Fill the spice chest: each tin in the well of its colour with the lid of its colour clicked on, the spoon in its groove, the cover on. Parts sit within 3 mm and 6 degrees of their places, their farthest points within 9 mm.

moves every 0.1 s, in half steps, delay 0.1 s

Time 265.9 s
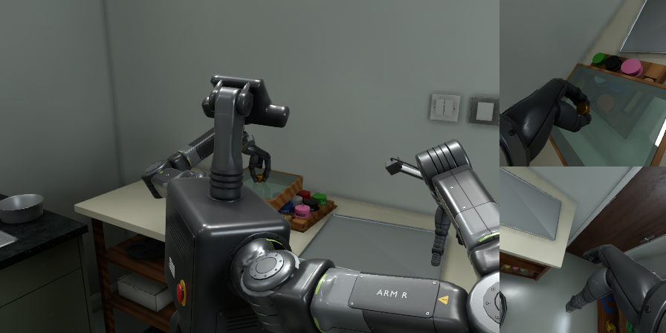C517 R595603446500600500575500566096t515488623i521606624m504606625r487607622l472604602e574578353 L508629633500600500413500450013t515471624i524441626m506443625r490458556l478458551e429610577

L596496486500516500500
L585494486502514499500
L569494488501510497500
L548494491499508498500
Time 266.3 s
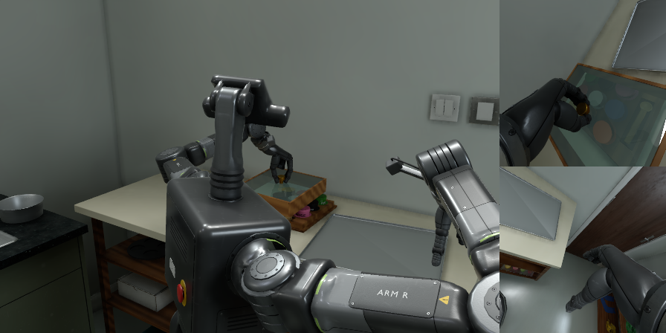C517 R595603446500600500575500566096t515488623i521606624m504606625r487607622l472604602e574578353 L526629631499600500409499459013t515470624i524441626m506443625r490458556l478458551e439600582

L530494494
L517494495502502499500
L509494496
hold
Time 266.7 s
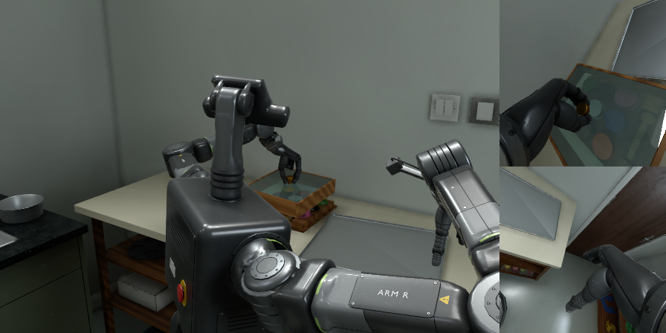C517 R595603446500600500575500566096t515488623i521606624m504606625r487607622l472604602e574578354 L532630630500600500408500462013t515471624i524441626m506443625r490458556l478458551e444597584

hold
hold
hold
hold
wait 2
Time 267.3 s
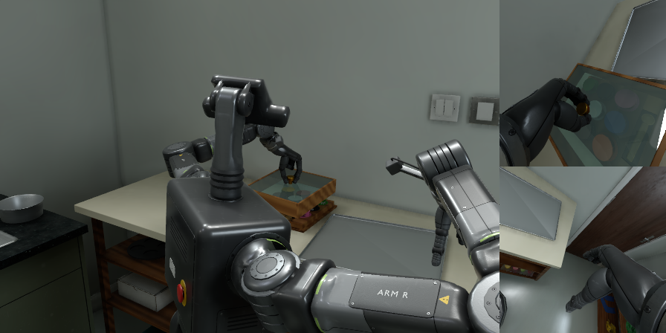C517 R595603446500600500575500566096t515488623i521606624m504606625r487607622l472604602e574578354 L532630630500600500408500462013t515470624i524441626m506443625r490458556l478458551e444597584

hold
L498492494
L496492495
hold
L499492498500502500500
hold
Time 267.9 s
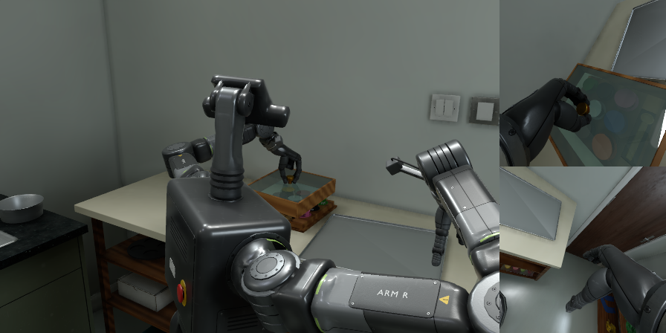C517 R595603446500600500575500566096t515488623i521606624m504606625r487607622l472604602e574578353 L532629630500600500408500462013t515470624i524441626m506443625r490458556l478458551e443597584

hold
L494502496498496494500
L490510496495494487500
L488520497493494483500
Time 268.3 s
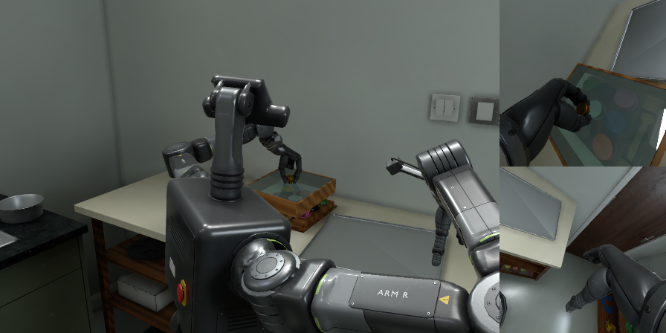C517 R595603446500600500575500566096t515488623i521606624m504606625r487607622l472604602e574578353 L532630630501600500408501462013t515470624i524441626m506443625r490458556l478458551e443597584

L492524497494496485500
L497524497
L503520497498498496500
L511510500
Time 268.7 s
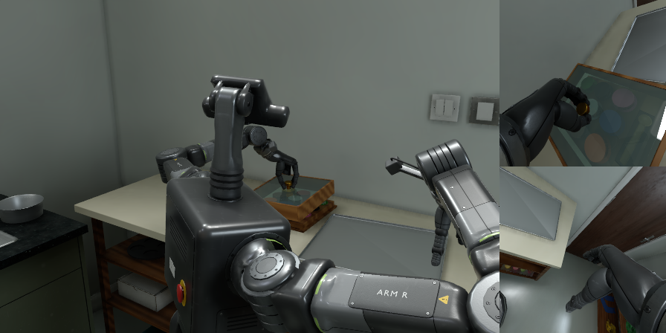C517 R595603446500600500575500566096t515488623i521606624m504606625r487607622l472604602e574578354 L531635629510599496409507459013t515471624i524441626m506443625r490458556l478458551e439601582

L515502500500500500500t503487497m500505497r500499500
L518500501
L513502501500500504500
L511506500500500506500
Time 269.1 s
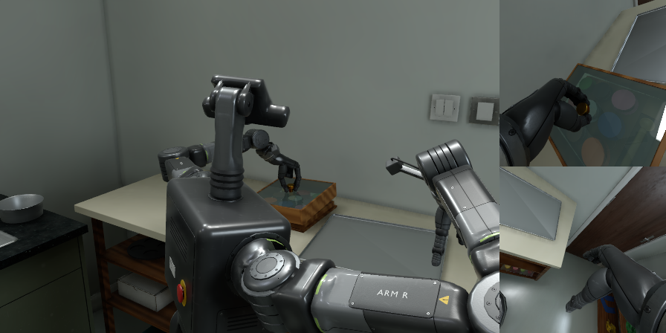C517 R595603446500600500575500566096t515488623i521606624m504606625r487607622l472604602e574578353 L533638630510599495409507458013t515470625i524441626m506443624r490457556l478458551e440599583

L508506499499500507500
L506510500499500507500
L504510500499500507500
L504510498500500506500
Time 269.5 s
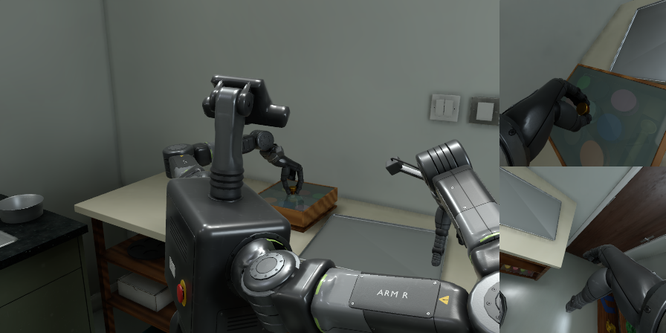C517 R595603446500600500575500566096t515488623i521606624m504606625r487607622l472604602e574578354 L535640630506600494409503458013t515470625i524441626m506443624r490457556l478458551e443597584

L504506498500500506500
L501502497
hold
hold
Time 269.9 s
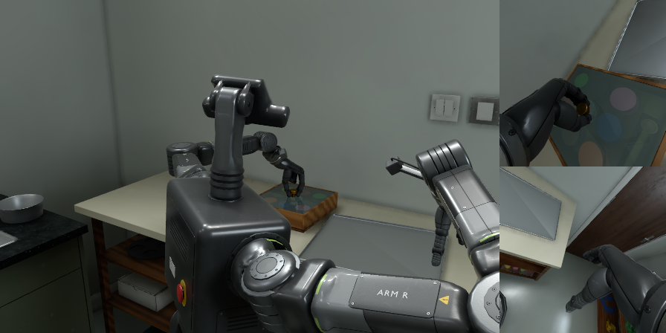C517 R595603446500600500575500566096t515488623i521606624m504606625r487607622l472604602e574578354 L535643630501600494409499458013t515471625i524441626m506443624r490457556l478458551e446596585

hold
L499496498t502490497i498506498m500503498
Lt501497499i499502499m500501499
Lt500501500i500499500m500499500
L499494498t500501500m500499500
Lt500502500i500498500m500498500
L501494497t500502500i500498500m500498500
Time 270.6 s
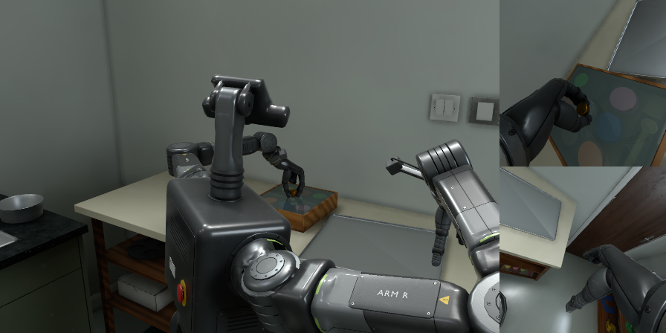C517 R595603446500600500575500566096t515488623i521606624m504606625r487607622l472604602e574578354 L535643630501600494409499458016t515472625i524440626m506442625r490457556l478458551e445597585

L501494497t500505500i500493500m500493500r500501501l500501501
L499492498t500510500i500486500m500486500r500500503l500500503
L499486498t500512499i500485499m500480499r500501504l500501504
L499476498t500507499m500487500r500503504l501502506
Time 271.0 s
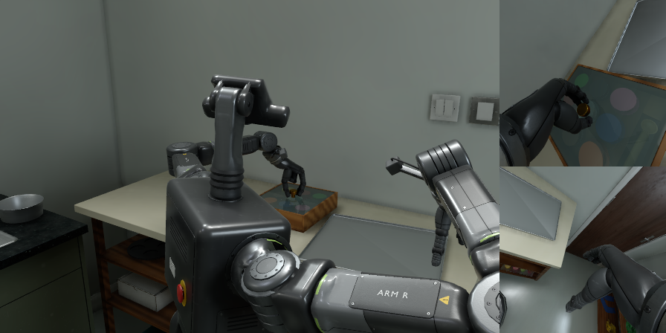C517 R595603446500600500575500566096t515488623i521606624m504606625r487607622l472604602e574578354 L535642630501600494409499458029t515477625i524433626m506434625r490458557l478458552e446596585

L499456498t500502500i499496500m500495501r500502506
L498434501r500500504l500501502
L488416512501496502500r500499503l500500502
L473408529503490501500r500500502
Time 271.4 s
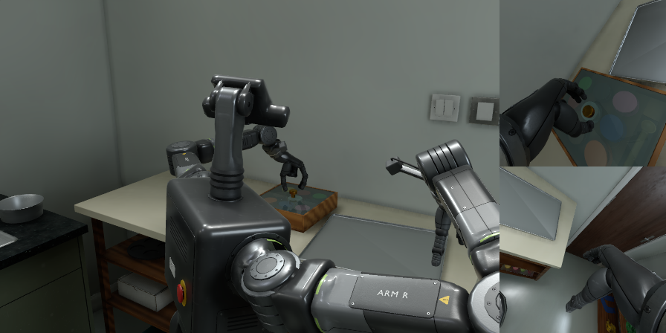C517 R595603446500600500575500566096t515488623i521606624m504606625r487607622l472604602e574578354 L535635630501600494409499458047t515484624i524423626m506422626r490460563l479460558e446596585

L453422554505482502500
L439438571505476502500
L433454578505474502500r500500501l501501501
L439460571505476502500
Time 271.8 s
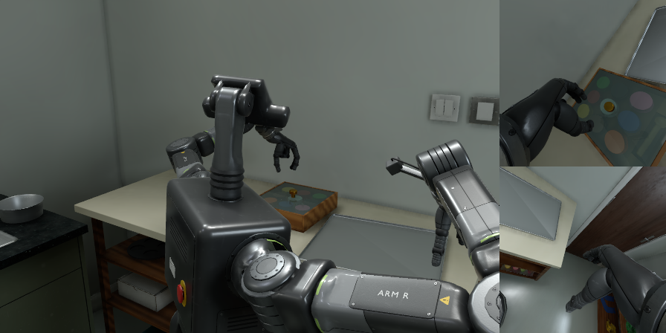C517 R595603446500600500575500566096t515488623i521606624m504606625r487607622l472604602e574578354 L527620640501600497414499449046t515484625i523423626m506422626r490460565l478460559e447594585

L455470552505482502500
L472478531505488502500
L488488514
hold
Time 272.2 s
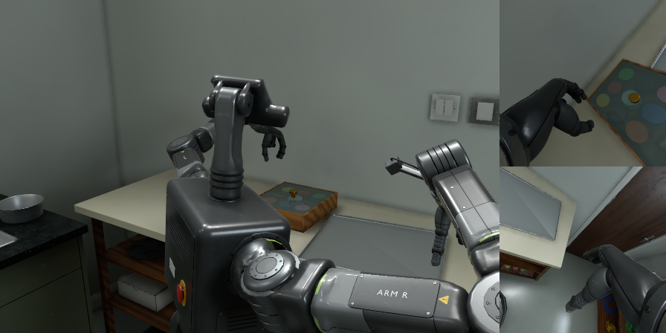C517 R595603446500600500575500566096t515488623i521606624m504606625r487607622l472604602e574578354 L517614651500600499421500438046t515484625i523423626m506422626r490459566l479461560e448592585

hold
L499498498
hold
L499498498500498500500
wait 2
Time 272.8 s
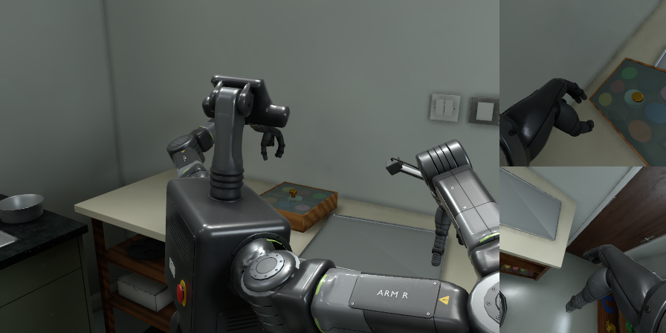C517 R595603446500600500575500566096t515488623i521606624m504606625r487607622l472604602e574578354 L517613652500600500422500437046t515484625i523423626m506422626r490459566l479461560e448592585

hold
hold
hold
hold
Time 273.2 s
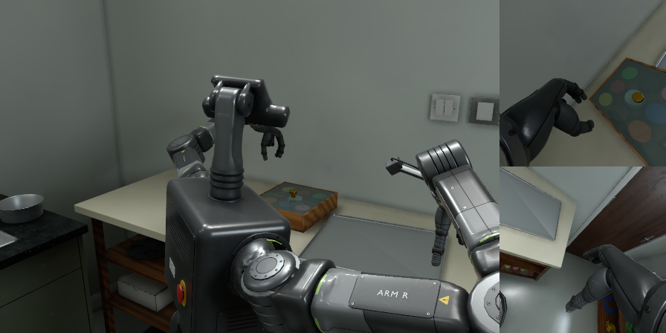C517 R595603446500600500575500566096t515488623i521606624m504606625r487607622l472604602e574578354 L517613652500600500422500437046t515484625i523423626m506422626r490459566l479461560e448592585

hold
hold
hold
hold
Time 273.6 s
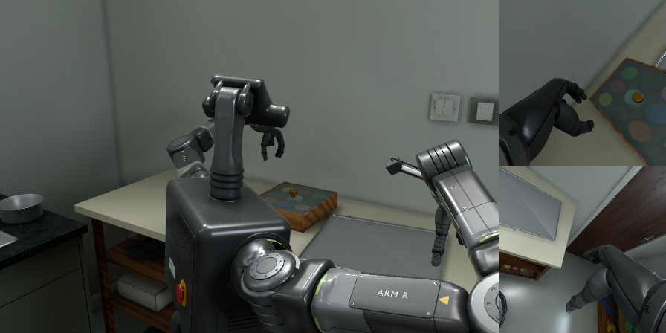C517 R595603446500600500575500566096t515488623i521606624m504606625r487607622l472604602e574578354 L517614652500600500422500437046t515484625i523423626m506422626r490459566l479461560e448592585

done
